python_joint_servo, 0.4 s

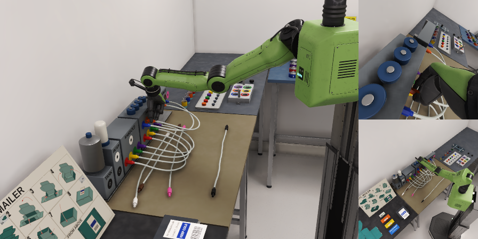R joints 47 30 46 -98 101, 571 -495 984, 21 22 -95, -50 -81 -30, 8, tips 14 34 124, 24 57 126, 6 56 125, -10 43 56. Torso joints 828. Base. Camera 702 1060 1720, -14 -89 -43, -98 19 -6
arm.servo_j([0.826, 0.518, 0.805, -1.704, 1.759])
arm.gripper.move(0.008)
arm.move_thumb(0.014, 0.034, 0.124)
arm.move_index(0.024, 0.057, 0.126)
arm.move_middle(0.006, 0.056, 0.125)
arm.move_ring(-0.010, 0.043, 0.056)
torso.move(0.828)
base.move(0.000, 0.000, 0.000)

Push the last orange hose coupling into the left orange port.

arm.servo_j([0.862, 0.514, 0.743, -1.654, 1.757])
arm.gripper.move(0.000)
arm.move_thumb(0.022, 0.079, 0.097)
arm.move_index(0.018, 0.031, 0.113)
arm.move_middle(0.004, 0.033, 0.111)
arm.move_ring(-0.010, 0.042, 0.057)
